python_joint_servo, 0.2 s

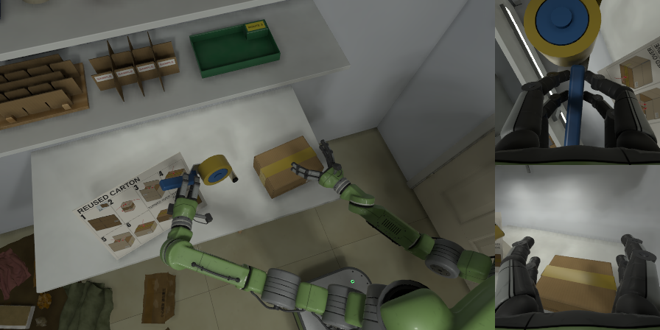R joints -35 -20 53 67 -36 -26 139, 618 102 266, 93 34 -13, 34 -94 0, 126, tips 19 -74 146, 18 74 146, -18 74 147, -18 -73 147. L joints 54 21 47 38 100 -94 -65, 627 547 358, 91 -33 -25, -9 44 -89, 15, tips 19 15 146, 18 -16 146, -18 -17 146, -18 14 145. Torso joints 799. Base. Camera 198 504 1335, 39 -15 -91, -33 -94 1
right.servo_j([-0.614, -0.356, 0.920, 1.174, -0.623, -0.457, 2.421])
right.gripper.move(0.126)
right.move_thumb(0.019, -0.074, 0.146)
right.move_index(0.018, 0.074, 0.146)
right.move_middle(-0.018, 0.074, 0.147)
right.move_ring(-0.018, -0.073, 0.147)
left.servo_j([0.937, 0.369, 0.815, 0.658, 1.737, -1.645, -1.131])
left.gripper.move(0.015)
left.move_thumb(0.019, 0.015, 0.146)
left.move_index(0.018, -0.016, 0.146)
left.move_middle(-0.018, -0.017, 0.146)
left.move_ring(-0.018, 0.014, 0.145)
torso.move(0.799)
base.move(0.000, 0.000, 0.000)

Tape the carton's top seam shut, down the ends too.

right.servo_j([-0.614, -0.350, 0.905, 1.167, -0.655, -0.443, 2.448])
right.move_ring(-0.018, -0.074, 0.147)
left.servo_j([0.939, 0.368, 0.812, 0.641, 1.746, -1.640, -1.145])
left.gripper.move(0.001)
left.move_thumb(0.019, -0.008, 0.135)
left.move_index(0.017, 0.021, 0.122)
left.move_middle(-0.019, 0.019, 0.125)
left.move_ring(-0.019, -0.016, 0.130)
torso.move(0.808)
